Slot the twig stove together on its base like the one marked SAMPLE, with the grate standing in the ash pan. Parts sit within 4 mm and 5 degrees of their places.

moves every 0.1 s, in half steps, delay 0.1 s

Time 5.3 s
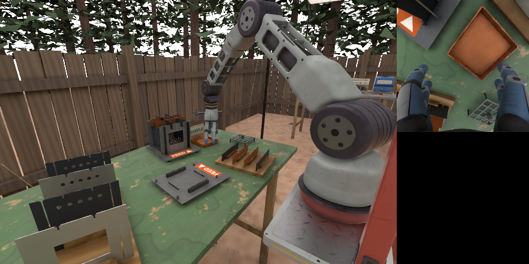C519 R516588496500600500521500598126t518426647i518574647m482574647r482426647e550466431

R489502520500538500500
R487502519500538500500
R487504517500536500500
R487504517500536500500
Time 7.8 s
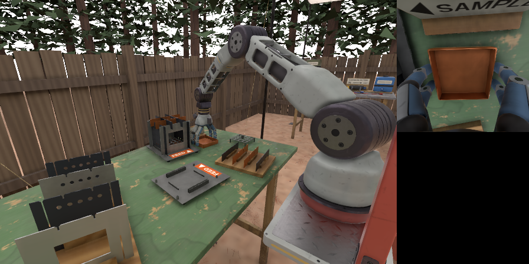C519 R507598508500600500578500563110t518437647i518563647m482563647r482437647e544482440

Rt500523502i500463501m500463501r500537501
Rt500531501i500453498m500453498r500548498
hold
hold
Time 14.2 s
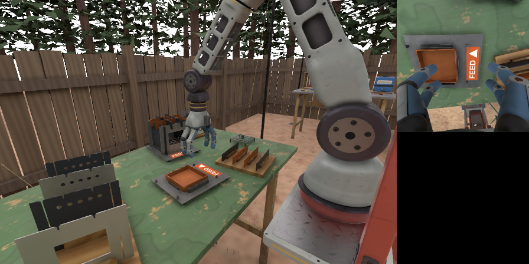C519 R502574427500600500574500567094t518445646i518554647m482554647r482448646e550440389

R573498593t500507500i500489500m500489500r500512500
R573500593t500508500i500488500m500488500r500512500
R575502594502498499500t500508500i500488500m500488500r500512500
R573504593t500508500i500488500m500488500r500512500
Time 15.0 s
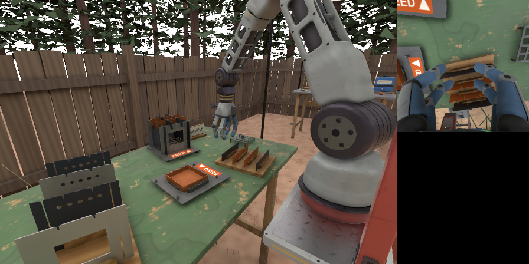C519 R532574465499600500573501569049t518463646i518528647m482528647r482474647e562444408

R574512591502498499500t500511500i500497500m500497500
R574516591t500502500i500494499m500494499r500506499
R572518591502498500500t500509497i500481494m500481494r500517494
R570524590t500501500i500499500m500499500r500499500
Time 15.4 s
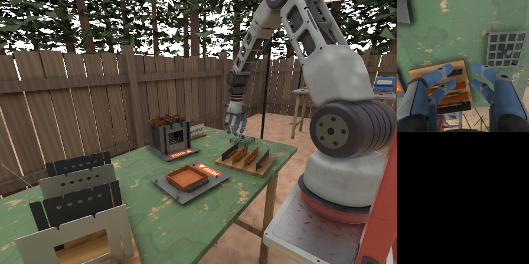C519 R547577484499600500572501570032t518475646i518523647m482522647r482478646e568450419

R571526586500498498500t500503500i500499500m500499500r500501500
R561528575500498498500t500500502i500509503m500509503r500491503
R542530554
R523524531
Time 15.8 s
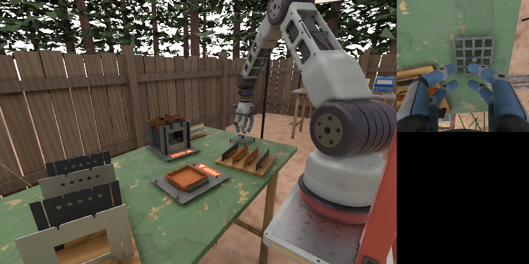C519 R561582501500600500571501571025t518477646i518518646m482518646r482482646e574458431

R509514513
Rm500501500
hold
hold
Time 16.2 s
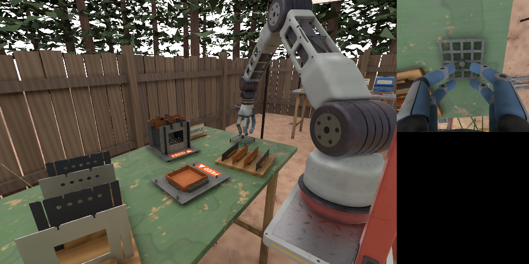C519 R564585505500600500571500571028t518478647i518521647m482522647r482479646e575462435

R498510500
R498520500
R498528500
R500526500t500503500i500498500m500498500r500501500
R500524500t500506500i500494500m500494500r500505500
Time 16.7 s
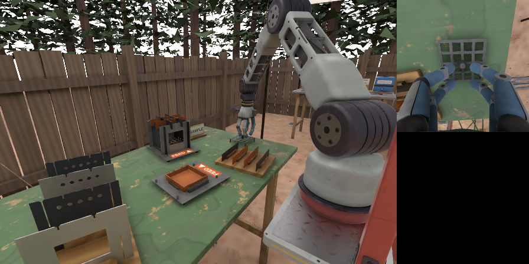C519 R563588505500600500571500571028t518478647i518521647m482522647r482479646e575463436

R500518500t500509500i500491500m500491500r500508500
Rt500506500i500495500m500495500r500510500
Rt500506500i500494500m500494500r500505500
Rt500501499i500498499m500498499r500501499
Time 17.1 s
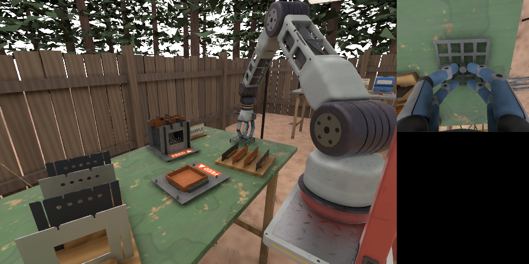C519 R563592505500600500571500571013t518486647i518515647m482515647r482485647e574465438

Rt500509496i500486495m500487495r500510495
Rt500516492i500476488m500478489r500521489
Rt500518491i500474487m500477488r500522489
Rt500518491m500483491
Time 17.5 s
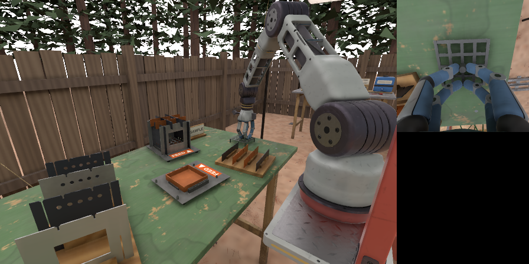C519 R563592505500600500571500571009t518488646i518512646m482506643r482493643e574465438

Rt500517492i500477488m500485492r500515493
R500496500t500511496i500485494m500493497r500507498
R500480500t500507498i500490496m500498500r500502500
R497458497500498500500
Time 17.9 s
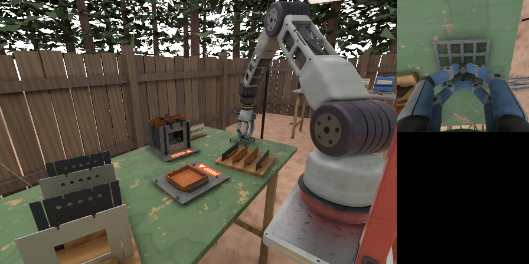C519 R563592505500600500571500571008t518488646i518512646m482505643r482494643e574465438

R485434480500490500500t500507497i500491496m500498499r500502499
R469424459500480500500
R452428438500472500500t500508497i500490496r500503499
R443444426500466500500t500508497i500488495m500496498r500504498
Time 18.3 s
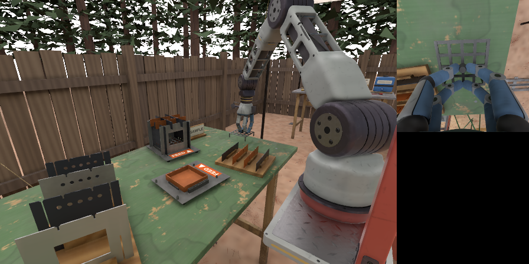C519 R560581501500600500566500576010t518488647i518513647m482506644r482493644e574458431

R436458418500462502500t500509496i500486494m500494497r500506497
R435468415500460502500t500510496i500485494m500493497r500507497
R433476415498460500500t500511495i500484493m500492496r500508496
R433480415498462500500
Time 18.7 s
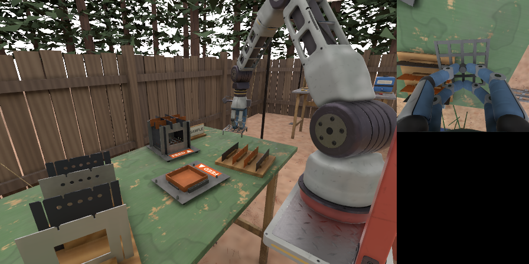C519 R548571485499600501544500590009t518488647i518513646m482506644r482494644e570448417

R433486415498462500500
R433488415500460502500
R432492417500460502500
R435494415500460500500
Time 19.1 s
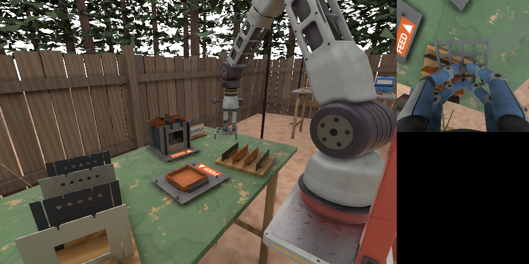C519 R534568468500600500518500598009t518488646i518513646m482506644r482494643e565442405

R433498415498462500500
R433498415498462500500
R433502415498460501500
R433504415500460502500
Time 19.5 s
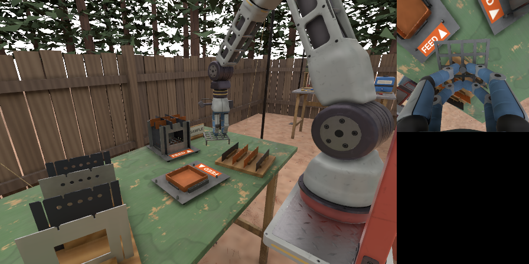C519 R521568450500600500490500600009t518488646i518513646m482506644r482494643e560439396

R435508415500462502500
R433512415500462500500
R433518415498460500500
R433522415498460501500
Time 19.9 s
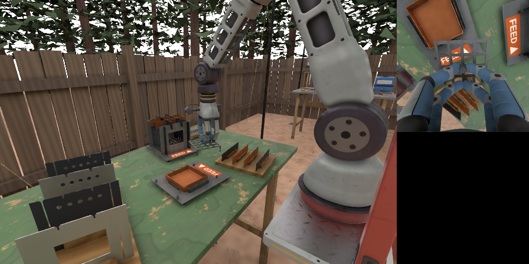C519 R508569433500600501463499593009t518488646i518513646m482506644r482494643e555439389

R436530418500462502500
R443538426500466502500
R458542446498476500500
R477538469498486501500
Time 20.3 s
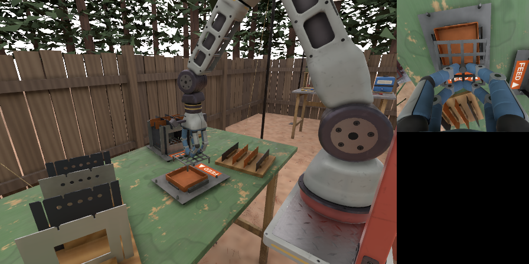C519 R495576416500600501440499580009t518488646i518513646m482506644r482494643e546441385

R491522487500494502500
hold
R500500500
hold
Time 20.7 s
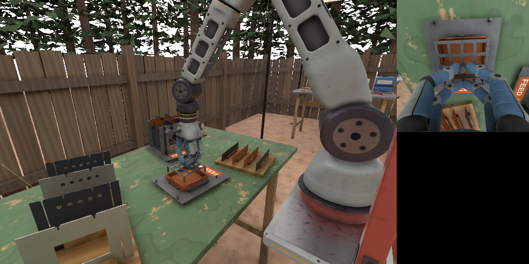C519 R492581412500600500435500576009t518488646i518513646m482506644r482494643e541443385

hold
R500506500
R500516500
R502522500
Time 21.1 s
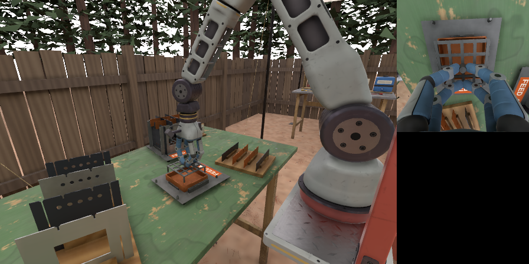C519 R492581412499600500435500576009t518488646i518513646m482506644r482494643e541443385

R502522500
R500522500i500483492m500491496
R500520500
R500516500
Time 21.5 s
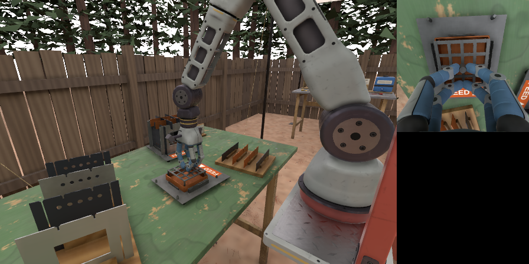C519 R492586412500600500435500576009t518488646i518513646m482506644r482494643e538445387

R500510500
hold
hold
Rt500511495r500509496
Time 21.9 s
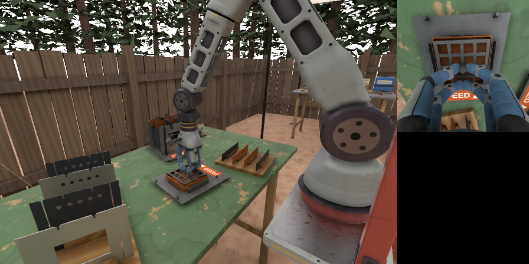C519 R492588412499600500435500576009t518488646i518513646m482506644r482494643e536446388

hold
R500502500t500509497i500487495m500493497r500507497
Rt500503499i500495498m500498499r500502499
R500500500t500499500i500501500m500501500r500499500
hold
R500500500t500499500m500501500r500499500
Rt500499500i500501500m500501500r500499500
Rt500497500i500503500m500503500r500497500
Rt500493500i500507500m500509501r500492501
Rm500511502r500490502
Ri500504500m500510502r500491502
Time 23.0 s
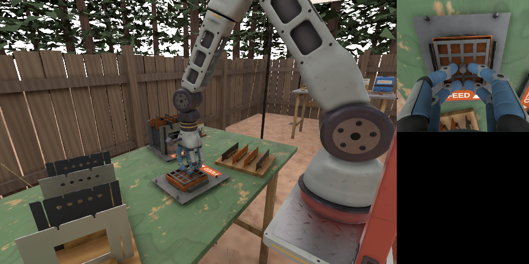C519 R492588412499600500435500576021t518482647i518518647m482512644r482488644e536446388

Rr500494502
R500484500m500504501r500496501
R500462500t500501500i500499500m500501501r500499501
R496430499t500503499i500497499m500498500r500502500
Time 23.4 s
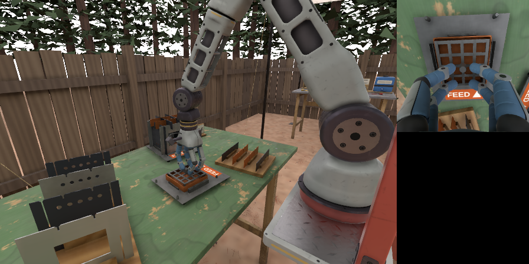C519 R492586412500600500435500576026t518479647i518521647m482520646r482480646e537446387

R490408498t500501500i500499500m500501500r500499500
R467400492500502500500m500499500r500499500
R438410482500506500500r500499500
R412430473500508498500r500501500
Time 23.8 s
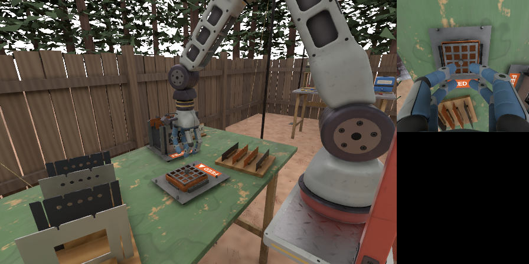C519 R487568411499600500435499576023t518480647i518520646m482520646r482480646e546440381

R400446470500508500500t500501500i500499500r500501500
R392462468500508500500
R389470467500508500500
R387478467500508500500
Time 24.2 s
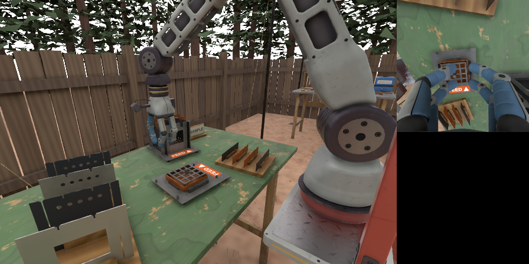C519 R467558405500600500440500580022t518481647i518519646m482519646r482481646e541441377

R387484467501508502500
R387488467501508502500
R385492466500508502500
R385498466500508502500
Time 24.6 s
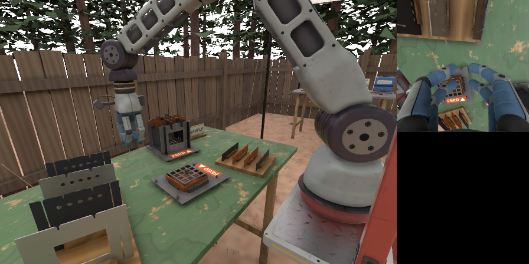C519 R444554398500600501445499583022t518481647i518519646m482519646r482481646e527449376

R385502466500508502500
R387506465501508502500
R391508468501510502500
R410512473
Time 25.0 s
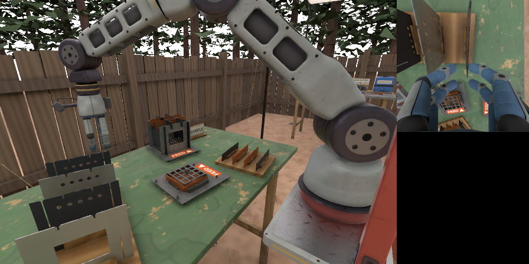C519 R421555391499600501450499586022t518481647i518519646m482519646r482481646e511463374

R435518481500504500500
R466512489
R486508497500502502500
R498498500
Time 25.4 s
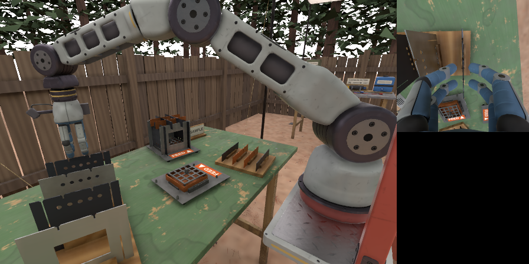C519 R409557387500600501452499588022t518481647i518519646m482519646r482481646e500476373

hold
hold
R500506502
R500516502
R500532502
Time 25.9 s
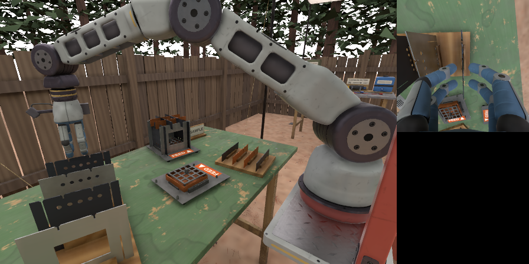C519 R409557388499600501452498588022t518481647i518519646m482519646r482481646e500476373

R500542500t500501500
R500540500t500504500i500496500m500496500r500504500
R500526500t500505500m500495500
R500512500t500505500i500495500r500504500
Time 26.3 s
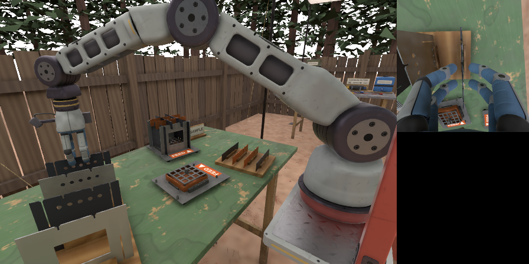C519 R409565388499600501452498588020t518482647i518518646m482518646r482481646e499478373

Rt500505500i500495500m500495500r500504500
Rt500505500i500495500m500495500r500504500
Rt500505500i500495500m500495500r500504500
R500500500t500505500i500495500m500495500r500505500
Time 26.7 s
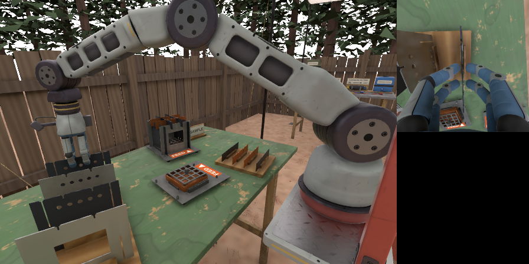C519 R409566388499600501452498588008t518489647i518513647m482513647r482486646e499478373

Rt500505500i500495500m500495500r500504500
Rt500504500i500495500m500495500r500505500
Rt500500499i500499500m500499500r500505500
Rt500500499i500500499r500505500
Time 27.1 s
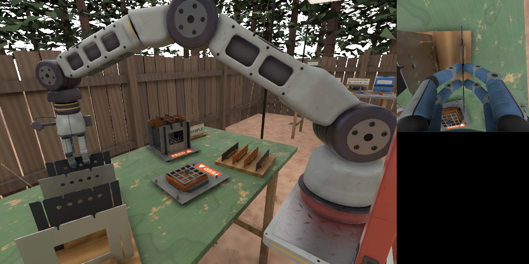C519 R409566388499600501452498588000t518493647i518508647m482508647r482491646e499478373

Rt500510495i500488494m500488494r500510495
Rt500520490i500473485m500473485r500523486
R500486500t500527484i500462475m500462474r500534475
R500466500t500527483i500462474m500462473r500534475
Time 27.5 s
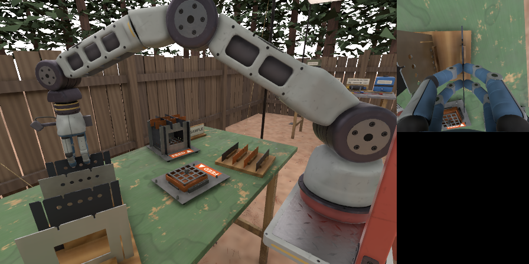C519 R409566388499600501452498588000t518495646i518507646m482507647r482494646e499478373

R500444500i500463474m500463474
R502434500
R520434511500498500500
R545444524500496498500
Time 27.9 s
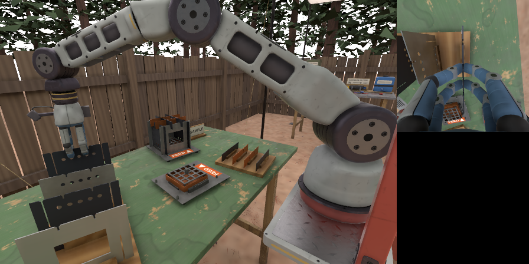C519 R409557388499600501452498588000t518495646i518506646m482506646r482495645e500476373

R573460539499494498500
R590472546499492498500
R598480552497490497500
R600486552497490497500
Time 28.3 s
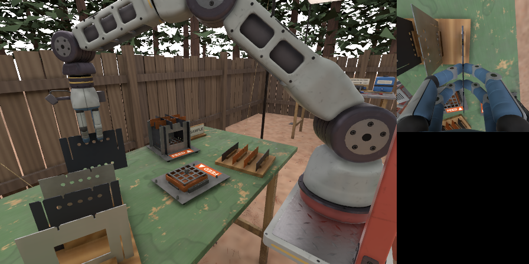C519 R422549395499600501449499586000t518495646i518506646m482506646r482495645e511463375

R600492552497490497500
R601494550499490498500
R598500552497490497500
R600504552497490497500
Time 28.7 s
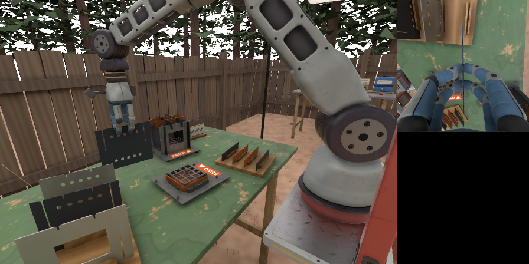C519 R442547405501600499443501582000t518495646i518506646m482506646r482495645e525451379

R600510552497490497500
R598516552499490498500
R593530548499492498500
R586540545499492498500
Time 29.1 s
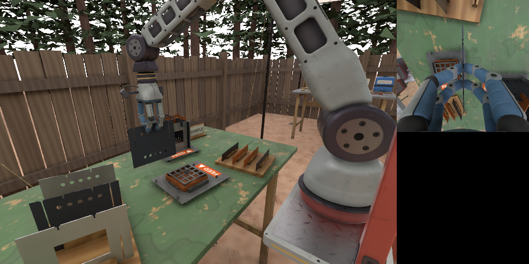C519 R462550416502600497437504578000t518495646i518506646m482506646r482495645e537445383

R564544533499494498500
R536540520
R515528508
hold
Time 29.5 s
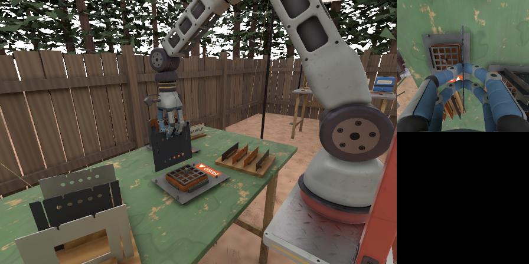C519 R476558423503600496434505575000t518495646i518506646m482506646r482495645e541443386

R500500500500500500500r500533477
hold
hold
R500504498500498502500
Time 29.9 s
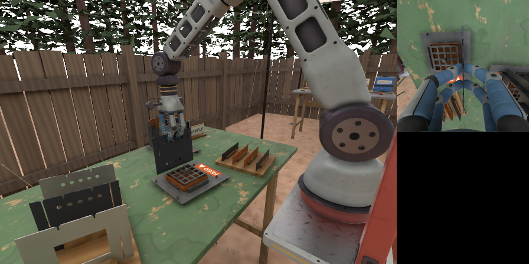C519 R476560423503600496434505575000t518495646i518506646m482506646r482495646e541444387

R500514498
R500520498501498502500
R500522500
R500518498
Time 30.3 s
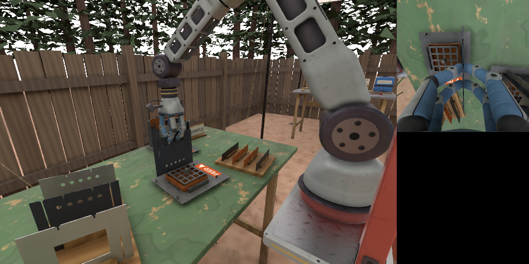C519 R476563423502600496433504574000t518495646i518506646m482506646r482495646e540444387

R500516500
R500512500
R500510500
R500504500
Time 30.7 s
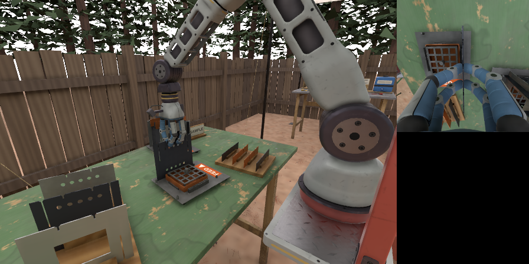C519 R476567423502600496433504574000t518495646i518506646m482506646r482495646e538445388

R500500500
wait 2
Rt500518490i500474485m500475486r500523487
Rt500505498i500493497m500493497r500506497
Rt500499500i500501500m500501500r500499500
hold
Rt500499500
Ri500500499m500500499r500500499
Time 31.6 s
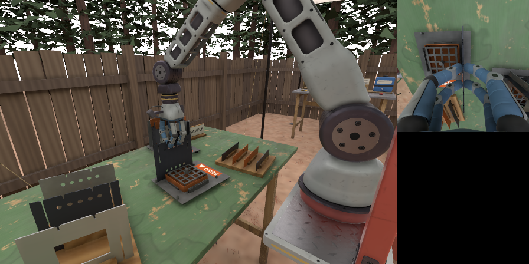C519 R476567423502600496433504574000t518493647i518509647m482508647r482492646e538446388

Rt500497499i500503499m500503499r500497499
Rt500492500i500508500m500508500r500492500
Rt500488500i500511500m500511500r500488501
Rt500492500i500507500m500508500r500492501
Rt500496500i500503500m500504500
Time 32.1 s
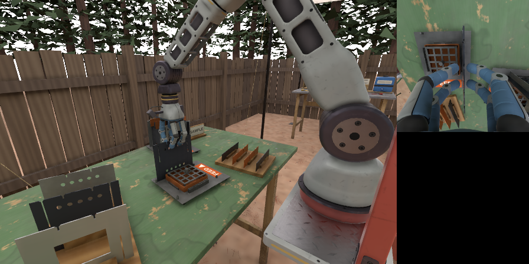C519 R476567423502600496433504574017t518484646i518517646m482516646r482484646e538446388

R500490500
R500472500
R500452500t500499500i500501500r500499500
R498438500m500501500
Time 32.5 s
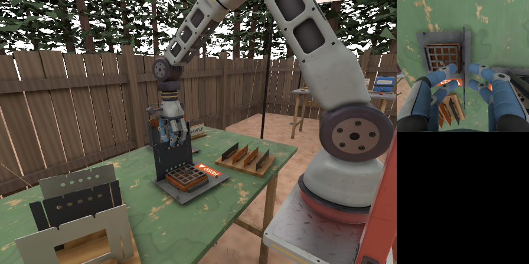C519 R476564423502600496433504574020t518482646i518518646m482518646r482482646e539445387

R491438485
R479446462500504500500
R463460435502506500500
R453468416502508500500
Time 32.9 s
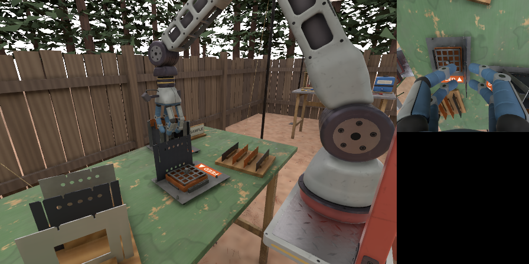C519 R474552418501600497434503575022t518481646i518519646m482519646r482481646e544441383

R446476404502508500500
R445482399502508500500
R443488399501508502500
R445490399501508502500
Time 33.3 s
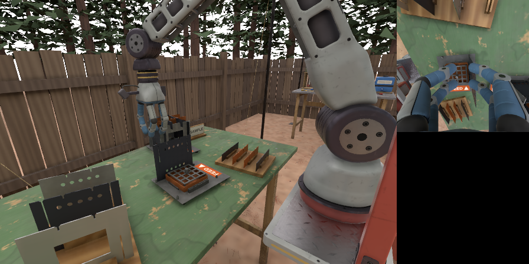C519 R463548398501600498438502579022t518481646i518519646m482519646r482481646e542441375

R445492399500510502500
R445496399500510500500
R443500401502508500500
R443504399501508502500
